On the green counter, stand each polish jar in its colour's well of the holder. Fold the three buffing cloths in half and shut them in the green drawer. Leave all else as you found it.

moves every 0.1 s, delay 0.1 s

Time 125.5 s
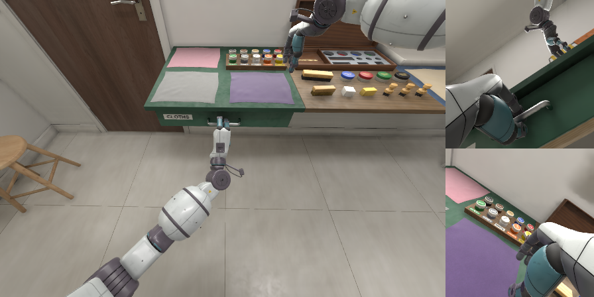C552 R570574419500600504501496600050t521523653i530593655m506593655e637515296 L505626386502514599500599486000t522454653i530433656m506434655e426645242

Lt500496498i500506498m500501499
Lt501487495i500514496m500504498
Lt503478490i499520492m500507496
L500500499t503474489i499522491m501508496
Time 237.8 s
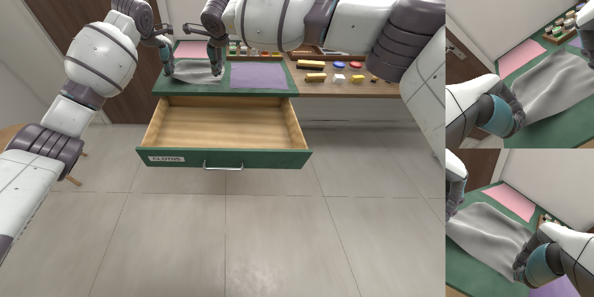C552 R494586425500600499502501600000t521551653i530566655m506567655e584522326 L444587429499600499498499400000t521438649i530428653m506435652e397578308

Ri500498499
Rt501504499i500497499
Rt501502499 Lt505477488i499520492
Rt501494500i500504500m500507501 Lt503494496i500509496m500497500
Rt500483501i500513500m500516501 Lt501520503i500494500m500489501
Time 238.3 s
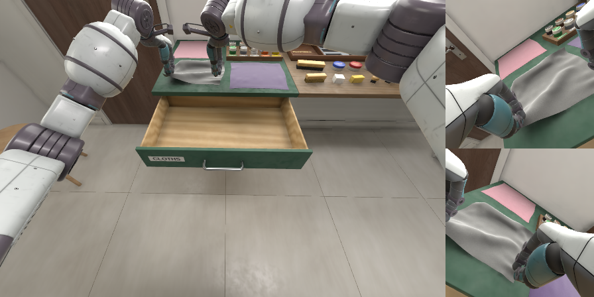C552 R494586425500600499502501600000t521552653i530567655m506567654e584522326 L444587429499600499498499400000t521438649i529427653m506435652e397578308

Rt500478501i500519501m500520501 Lt501529504i501485501m500482502
Rt500481500i500518500m500515500 Lt501528505
Lt500521502i500489501m500486501
hold
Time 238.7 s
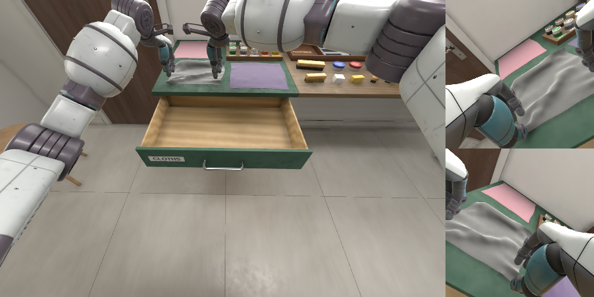C552 R494586425500600499502501600032t521532654i530583655m506586655e584522326 L444587429499600499498499400024t522462653i530415654m506419654e397578308

hold
hold
hold
hold
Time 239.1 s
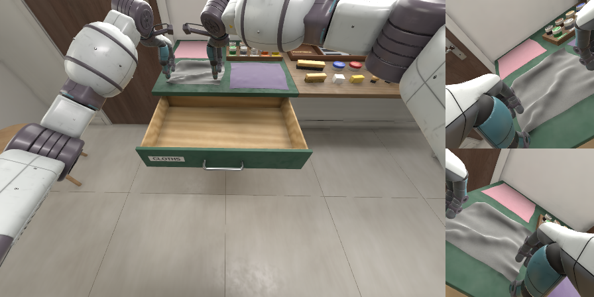C552 R494586425500600499502501600040t521528653i530588655m506588655e584522326 L444587429499600499498499400040t522472653i530412654m506411654e397578308

hold
R500500501
R500501503 L500501502
R499503506 L499503505
R499505509 L499505508
R499507511 L499506509
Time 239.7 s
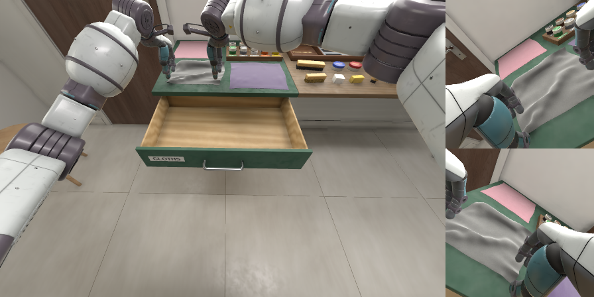C552 R494587427500600499502501600040t521528653i530588655m506588655e583523326 L444587430499600499498499400040t522472653i530412654m506411654e397578309

R498508512 L499507509
R498509511 L499508508
R499509510 L499509508
R499510509501499500500 L499508507
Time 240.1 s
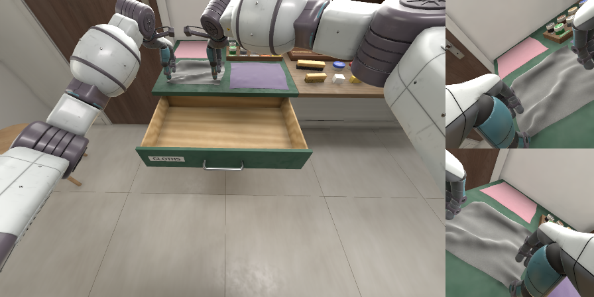C552 R494590432500600499502501600040t521528653i530588655m506588655e579525327 L443590433500600499498499400040t522472653i530412654m506411654e399578310

R499509507 L499507505
R499507505 L499505503
L499503501501500499500
hold
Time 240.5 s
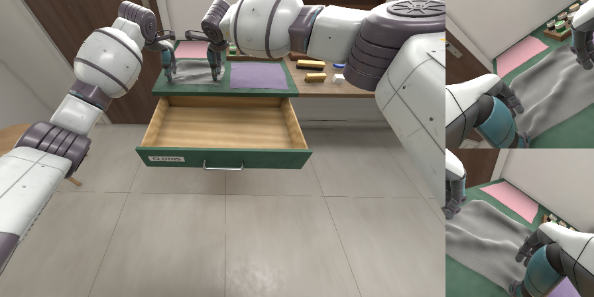C552 R493594434500600499501501600040t521528653i530588655m506588655e577527327 L443593435499600499498499400040t522472653i530412654m506411654e400578310

hold
R501502500 L501503502
R501505500 L500506504500499501500
R500508501500501499500 L500508504
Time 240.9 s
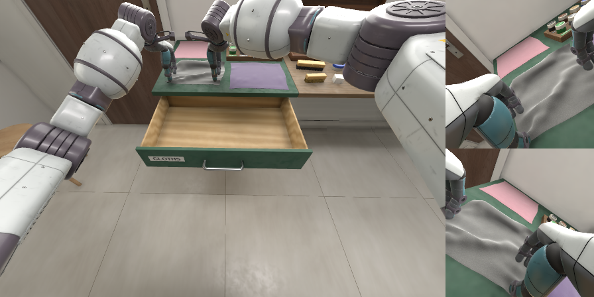C552 R493594434500600499501501600040t521528653i530588655m506588655e577528328 L443593436500600500498500400040t522472653i530412654m506411654e400579310

R500508501 L500507504
hold
L500502501
L501500500
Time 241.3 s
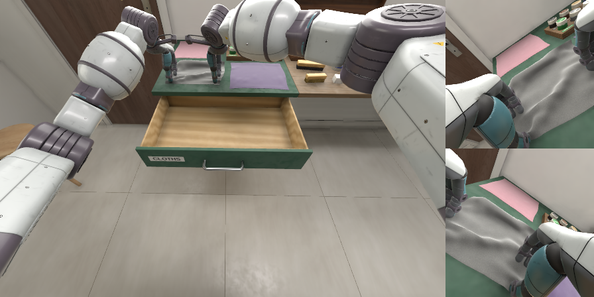C552 R493596434501600499502501600040t521528653i530588655m506588655e576529328 L443596437500600500499500400040t522472653i530412654m506411654e401579310

hold
hold
hold
R500501500 L500501500
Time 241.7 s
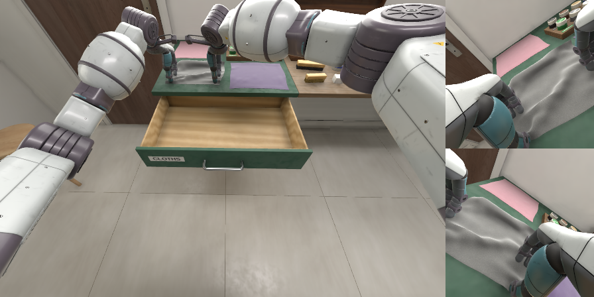C552 R493596434501600500502500600040t521528653i530588655m506588655e576529328 L443596437500600500499500400040t522472653i530412654m506411654e401579310

R500502500 L500502500
R500503500 L500503500
R500504500 L500503500
R500503500 L500504500
R500503500 L500503500
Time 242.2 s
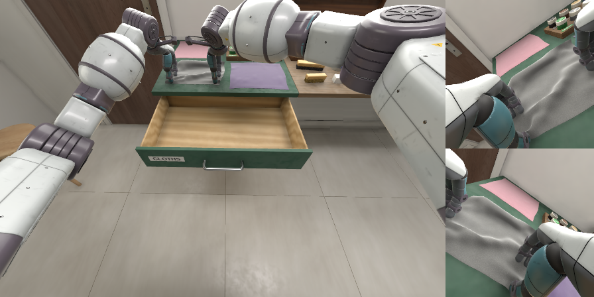C552 R493597434501600499502500600040t521528653i530588655m506588655e576529328 L443597437500600500499500400040t522472653i530412654m506411654e401580310

R500503500 L500503500
R500504500 L500504500
Ri499500500
hold
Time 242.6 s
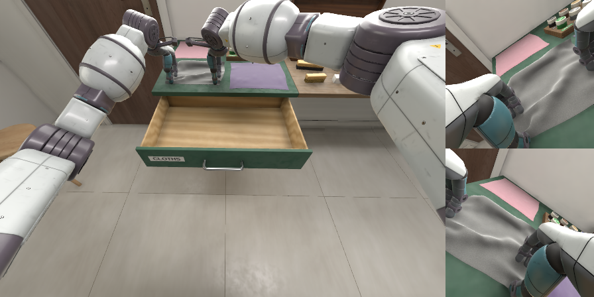C552 R493598435501600500502500600040t521528653i530588655m506588654e576530328 L443597437500600500499500400040t522472653i530412654m506411654e401580310

Lt499500500
R500504500t500501500i500499500m500499500 Lt500498500
Rt500505500i500495500m500495500 L500504500t500494500i500504500m500504500
Lt500495500
Ri500495500m500495500 Lt500495500
R500504500t500504500i500499500m500495500 L500505500t500496500i500505500m500504501
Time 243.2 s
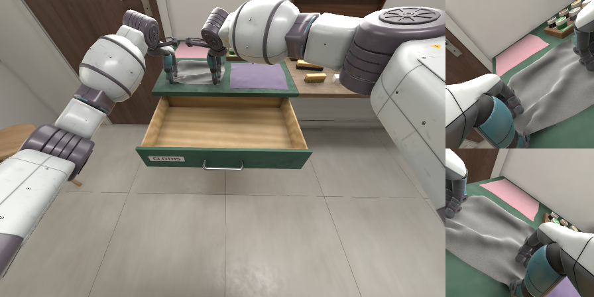C552 R493598435500600500502500600034t521531653i530587655m506585655e576530328 L443597437500600501499501400035t521469653i530412655m506414654e401580310

Rm500495500 Lt500496500m500504501
Rt500503500m500495500 Lt500496500i500501500m500504500
Rt500503500m500495500 L500505500t500496500m500506500
Rt500503500m500495500 Lt500496500
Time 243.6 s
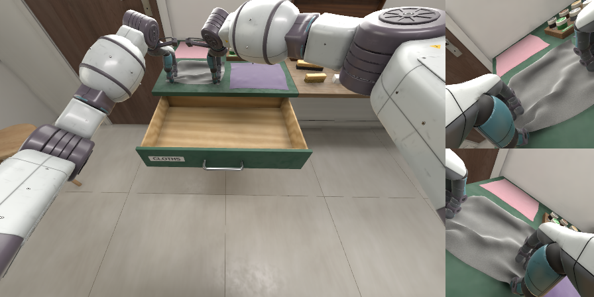C552 R493598435500600500502500600028t522535653i530587655m506579655e576530328 L443597437500600501499501400029t522464653i530414655m506417655e401581310

Rt500504500m500495500 Lt500496500m500506500
Rm500495500 Lt500496500m500501499
Rt500504500m500495500 L500504499t500496500
Rt500504500m500494500 Lt500496500
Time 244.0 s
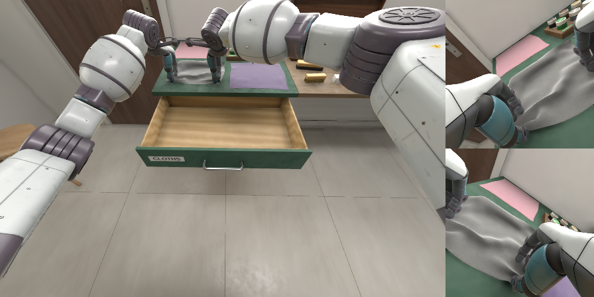C552 R493598435500600500502500600021t522539653i530587655m506574655e576530328 L443597437499600501499501400023t522460653i530414655m506420655e401580310

Rm500494499 Lt500496500
Rt500504500m500498499 L499505500t500495500
Rt500504500 Lt500495500i500501500
Lt500494499
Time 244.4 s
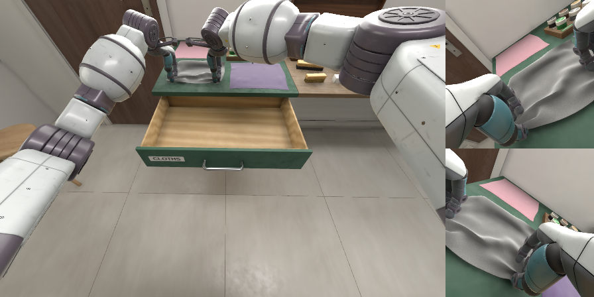C552 R493598435501600500502500600015t522543653i530586655m505569655e576530328 L443597437500600500499500400021t522458654i530413655m506420654e401580310

Rt499504500 L500504501t499493499
Rt499504500
Lt500494499
Rt500504500 Lt500496500
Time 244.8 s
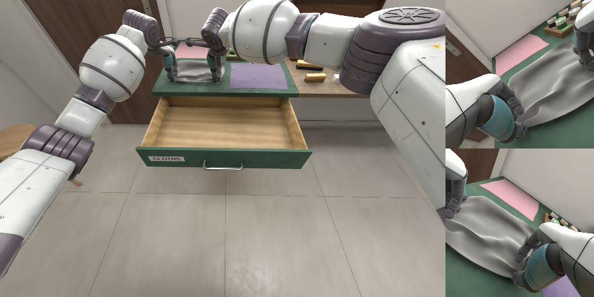C552 R493598435500600500502500600011t521547653i530587655m505569654e576530328 L443597437500600500499500400015t521452653i529414655m506420654e401580310

Rt500504500 L499505501t500496500
Rt500504500 Lt500496500
Rt500505500 Lt500495499i500501499
Rt501506498i500494499m500498500 L500504501t501486495i500509498m500504499
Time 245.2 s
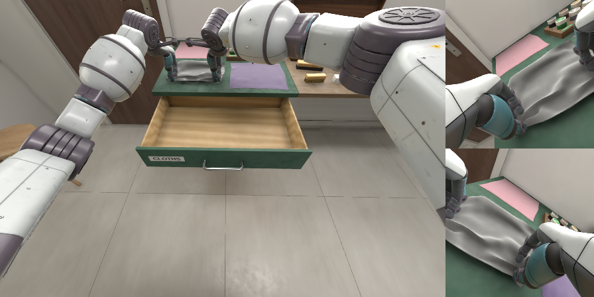C552 R493598435500600500502500600007t521551653i530587655m505570654e576530328 L443597437500600500499500400013t521450654i530413655m506420654e401580310

Rt502519492i500485496m501494497 Lt503473488i500518495m500508497
R500505500t504531485i500476493m501488495 L500504501t505463481i500524493m500512495
Rt504533483i499476492m501487494
Rt503529484 L500504500t504471485
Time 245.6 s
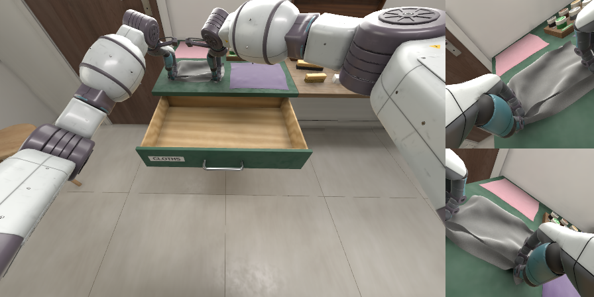C552 R493598435500600500502500600000t523559651i530577653m506569654e576530328 L443597437500600500499500400000t522440651i530421653m506425653e402580310

Rt503529484 Lm501508497
hold
L499505501
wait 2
L500505500499500500500
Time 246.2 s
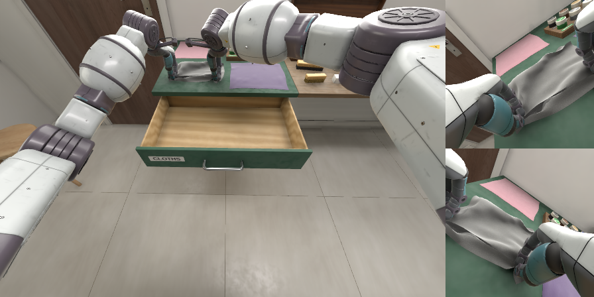C552 R493598435501600500502500600000t523560651i529577653m505569654e576530328 L443598437500600500499500400000t522438650i530421653m506425653e401581310

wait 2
R500500500 L500502500
R500497500 L500498499
R500492499 L500493498
R500487498 L501488496
R500482495 L501483494i499519493
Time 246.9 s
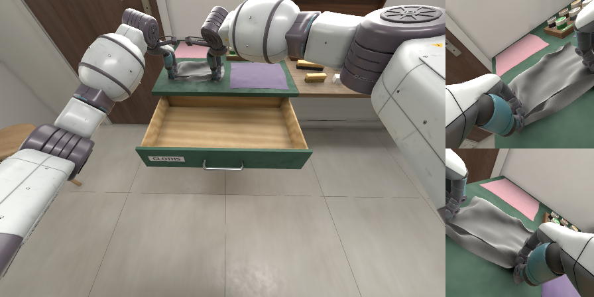C552 R493597434501600499502501600000t523560651i529577653m505568654e576529327 L443597436500600500499500400000t522438650i530421653m506425653e401580309

R501481492 L501480492m501509497
R501479489 L501479489
R500478486 L502478485
R500477481 L502477481
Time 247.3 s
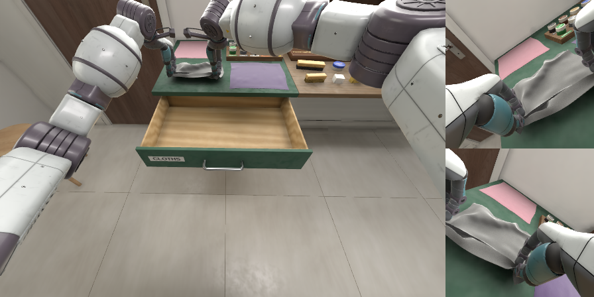C552 R494589431501600500502500600000t523560651i529577653m505568654e579525327 L444589433500600500499500400000t522438650i531421653m506425653e400578310

R501477478 L501476477
R502478475 L501477475
R501480473 L502479473
R502480472 L502482473
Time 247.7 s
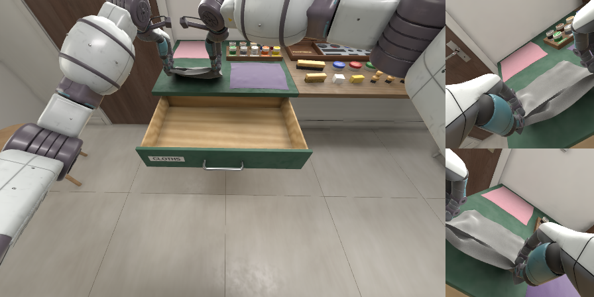C552 R494581423500600500502500600000t523560651i529577653m505568654e585519325 L444580425500600500499500400000t522438650i531421653m506425653e396578308

R501482472 L502483472e487498493
R502483471 L501483471
R501484470 L501483470
R502486469 L501485469
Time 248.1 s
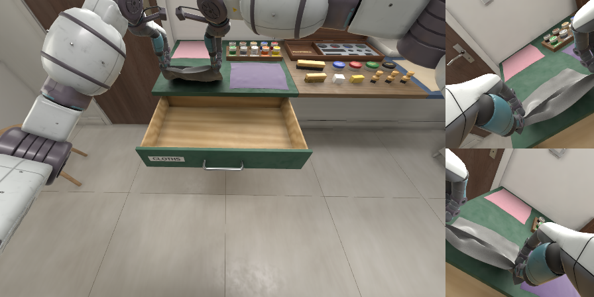C552 R494573412500600501502499600000t523560651i529577653m505568654e592514322 L445573414500600500499500400000t522438650i531421653m506425653e390578304

R501487469 L501486469
R501488468 L501488468
R500489468 L501490468
R501491467 L500492467
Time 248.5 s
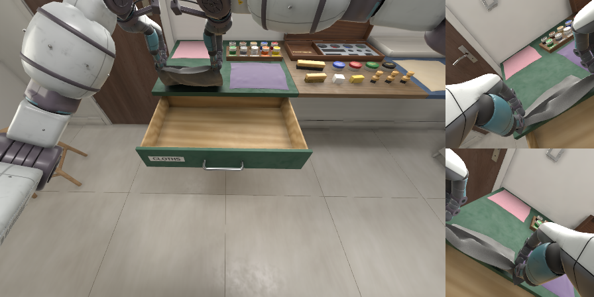C552 R495568399500600501502499600000t523560651i529577653m505568654e599510319 L446567401500600500499500400000t523438650i531421653m506425653e386579301

R500493467e511490493 L501493467
R500496466e511491493 L501495467e487501489
R500497467e510493494 L500497467e479493486
R500498467e509495494 L500498466e474486484
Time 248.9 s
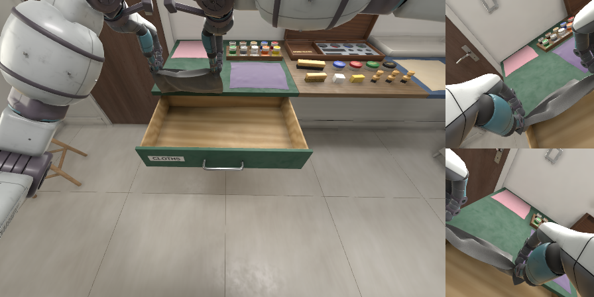C552 R495564385500600500502500600000t523560651i529577653m505568654e604506317 L446564388500600500499500400000t523438650i531421653m506425653e381580297

R500501466e508497495 L500501465e471484482
R500503467e508498496 L500503466e472485481
R499504468e506498496 L499504468499500500500e477491482
R499507470e505499497 L500506470e484499484
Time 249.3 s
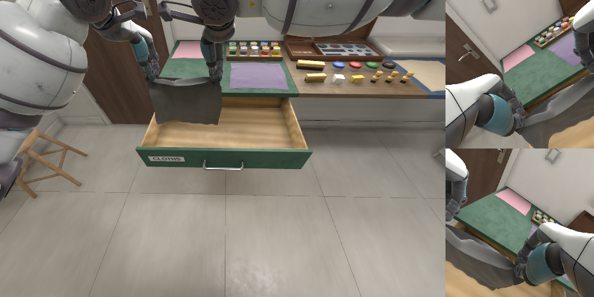C552 R496565372500600501502499600000t523560651i529577653m505568654e608505315 L446564374500600500499500400000t523438650i531421653m506425653e370575289

R499507472 L500506473e488501486
R500507476 L500506476e485495485
R500507479 L499507478e481488484
R500506483 L499506482e484489487
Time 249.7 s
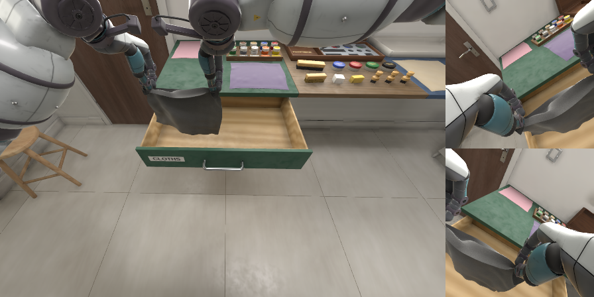C552 R495567361500600500502500600000t523560651i529577653m505568654e609505313 L446567363500600500499500400000t523438650i531421653m506425653e364574283

R499506485 L500506485
R499505488 L500505489
R499503491 L500503492
L499501495
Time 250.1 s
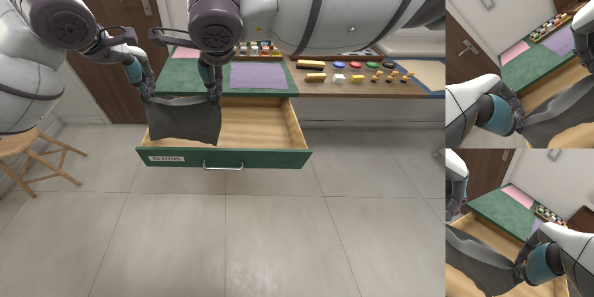C552 R495569354500600500502500600000t523560651i529577653m505568654e610505313 L446569356500600500499500400000t523438650i531421653m506425653e359571279

hold
R500500500
hold
hold
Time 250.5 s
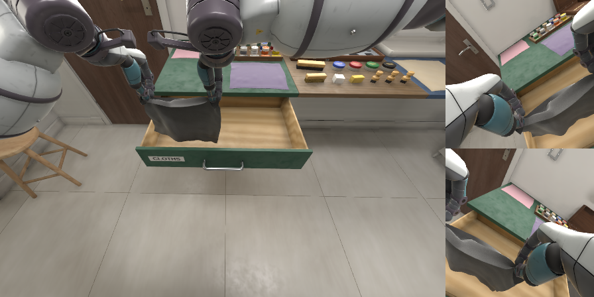C552 R495570353500600500502500600000t523560651i529577653m505568654e610506313 L446569355500600500499500400000t523438650i531421653m506425653e358571278

hold
hold
hold
hold
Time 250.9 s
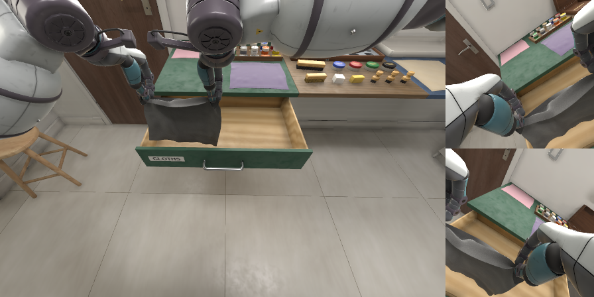C552 R495570353500600500502500600000t523560651i529577653m505568654e610506313 L446569355500600499499499400000t523438650i531421653m506425653e358571278

hold
hold
hold
hold
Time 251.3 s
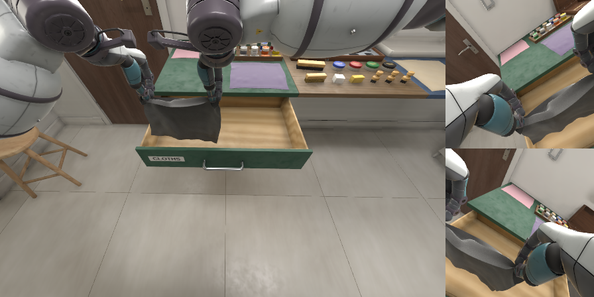C552 R495570353500600500502500600000t523560651i529577653m505568654e610506313 L446569355500600499499499400000t523438650i531421653m506425653e358571278

hold
hold
hold
hold
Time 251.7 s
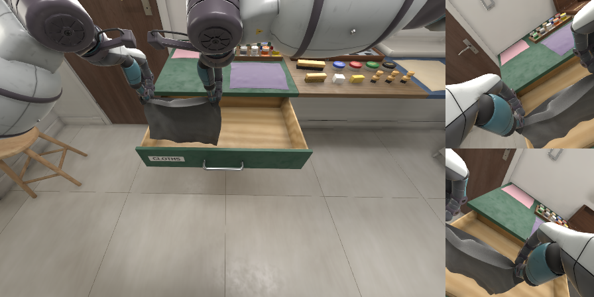C552 R495570353500600500502500600000t523560651i529577653m505568654e610506313 L446569355500600499499499400000t523438650i531421653m506425653e358571278

hold
hold
hold
hold
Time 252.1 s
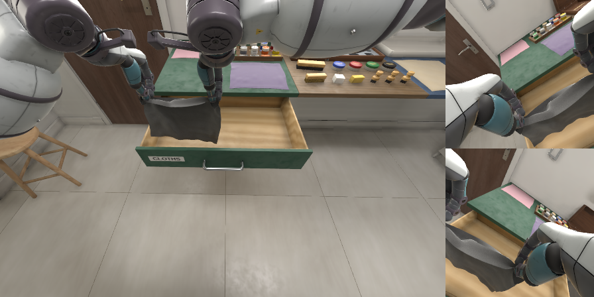C552 R495570353500600500502500600000t523560651i529577653m505568654e610506313 L446569355500600499499499400000t523438650i531421653m506425653e358571278

hold
hold
hold
hold
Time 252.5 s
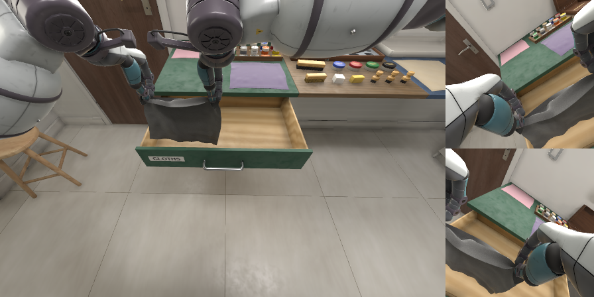C552 R495570353500600500502500600000t523560651i529577653m505568654e610506313 L446569355500600499499499400000t523438650i531421653m506425653e358571278

hold
hold
hold
hold
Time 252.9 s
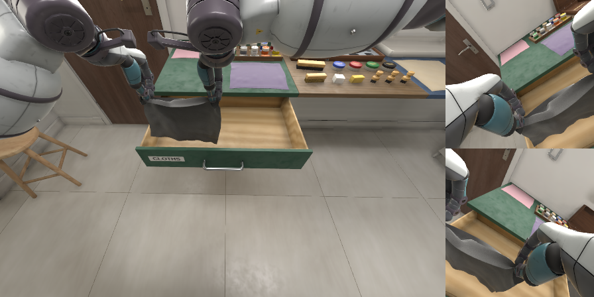C552 R495570353500600500502500600000t523560651i529577653m505568654e610506313 L446569355500600499499499400000t523438650i531421653m506425653e358571278

hold
hold
hold
hold
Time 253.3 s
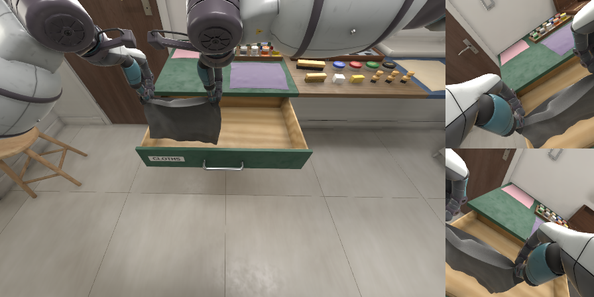C552 R495570353500600500502500600000t523560651i529577653m505568654e610506313 L446569355500600499499499400000t523438650i531421653m506425653e358571278

hold
hold
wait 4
R500503500 L500504500
R500506501 L500509501
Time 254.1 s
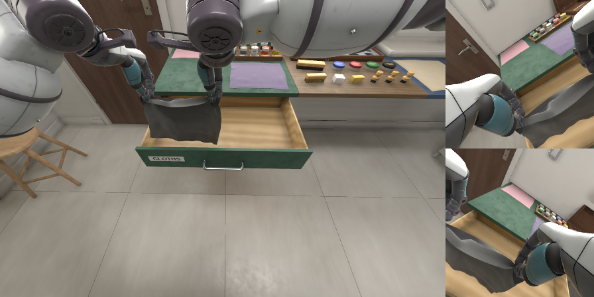C552 R495570353500600500502500600000t523560651i529577653m505568654e610506313 L446569355500600500499500400000t523438650i531421653m506425653e358571278

R500509502 L500515502
R500511503 L500518502
R500514504 L501523502
R500516505 L501527503
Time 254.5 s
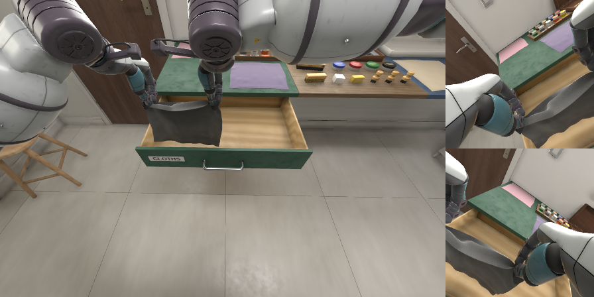C552 R495573354501600500502500600000t523560651i529577653m505568654e610507314 L446575356500600499499499400000t523438650i531421653m506425653e358573276

R500519507 L501531506
R500521509 L500532508
R500521511 L501528511
R500519514 L501523513
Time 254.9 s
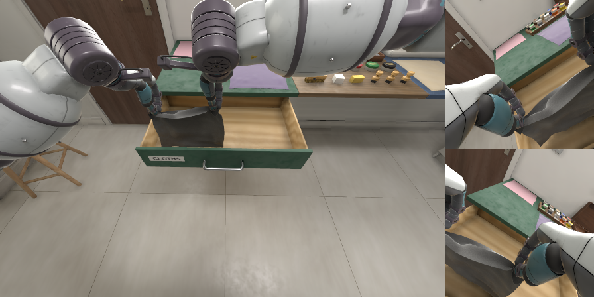C552 R495581357501600499502501600000t523560651i529577653m505568654e609512315 L446587358500600499499499400000t523438650i531421653m506425653e358578272

R501518515e499508502 L501518515
R501517517 L500518516
R501516518 L500517518
R500517518 L501516518
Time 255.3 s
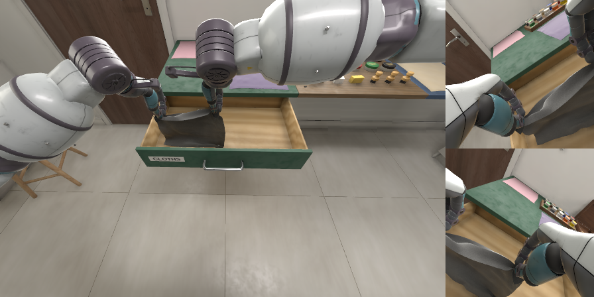C552 R495589364501600499502501600000t523560651i529577653m505568654e608516316 L446595365500600499499499400000t523438650i531421653m506425653e360582272

R501517518 L501515518
R501516518 L500516518
R501516517 L500517518e505504504
R500516517 L500516518
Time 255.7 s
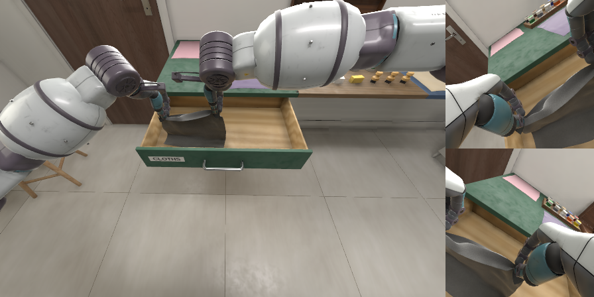C552 R495595371501600499502501600000t523560651i529577653m505568654e607520318 L446602372500600499499499400000t523438650i531421653m506425653e363585274

R500516518 L500516518
R501516518 L501516517
R501516518 L501516517
R501516517 L501515517
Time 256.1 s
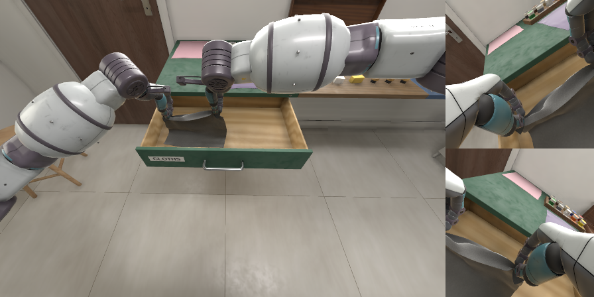C552 R496602378501600499502501600000t523560651i529577653m505568654e605524319 L447608379500600499499499400000t523438650i531421653m506425653e365587276

R500514515 L500514516
R500513514 L500513514
R500511511 L500511512
R501509510 L501509509
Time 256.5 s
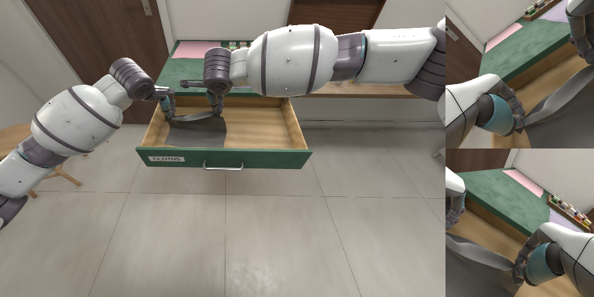C552 R496607384501600499502501600000t523560651i529577653m505568654e603528320 L447614385500600499499499400000t523438650i531421653m506425653e368589278

R500507507 L500507507
R500505506 L500505505
Re498498501
hold
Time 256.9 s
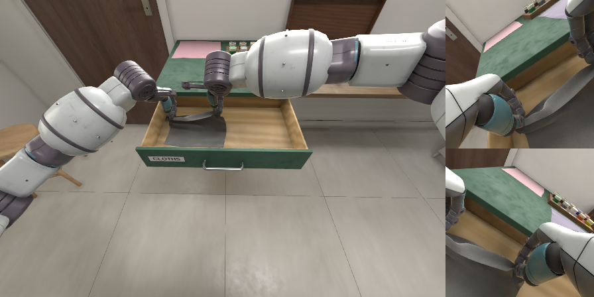C552 R496610387501600499502501600000t523560651i529577653m505568654e602530320 L447616388499600499499499400000t523438650i531421653m506425653e370590279

hold
hold
hold
R500500498 L500501499
R500501496 L500501497
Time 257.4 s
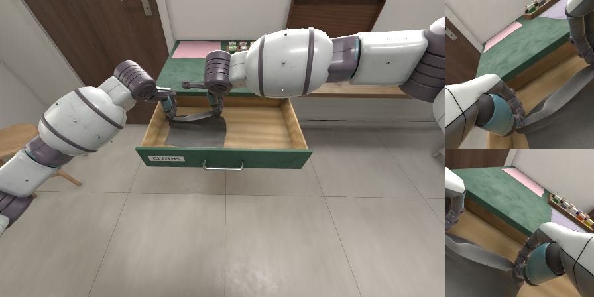C552 R496610387500600500502500600000t523560651i529577653m505568654e601529320 L447616388500600500499500400000t523438650i531421653m506425653e370590279

R500502492 L500501495
R500502489499500500500 L500501493499500500500
R500503487497500500500 L500502492497500500500
R500504486496500500500 L500502491496500500500
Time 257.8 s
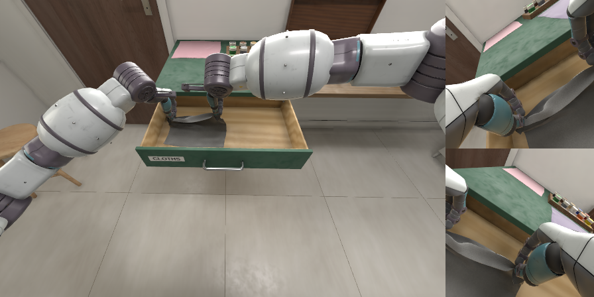C552 R496610384500600499502501600000t523560651i529577653m505568654e602529320 L447616386500600499499499400000t523438650i531421653m506425653e369591278

R500506485494500500500 L500502491494500500500
R500506486494500500500 L500503491494500500500e499495502
R500507486493500500500 L500504491493500500500
R499508487493500501500 L499504492493500500500
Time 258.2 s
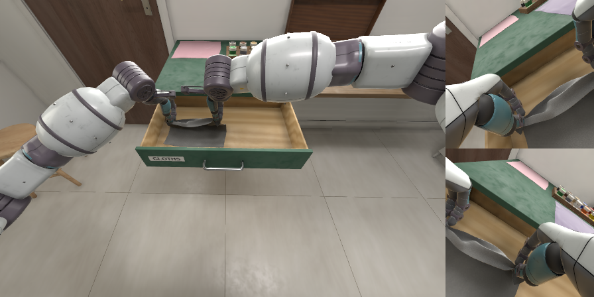C552 R496612378500600492502508600000t523560651i529577653m505568654e603530320 L447617382500600492499492400000t523438650i531421653m506425653e369590278

R499511488492500501500 L500505492492501500500
R500512489493500500500 L499506493493500500500
R500512490493500500500 L500507494493500500500
R500512491494500500500 L500507494494500500500i499520493
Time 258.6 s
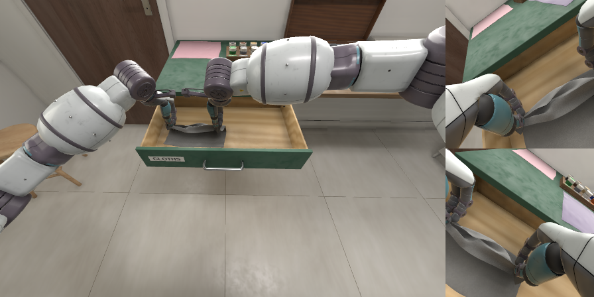C552 R495616372500599483502517598000t523560651i529577653m505568654e603532320 L447620379500599483498483402000t523438650i531421653m506425653e370589279

R500512493495500500500 L500506495495500500500
R500511494496499500500 L500507495496500500500
R500508495 L500505496497500500500t504472484
R500506496498500500500 L500504498
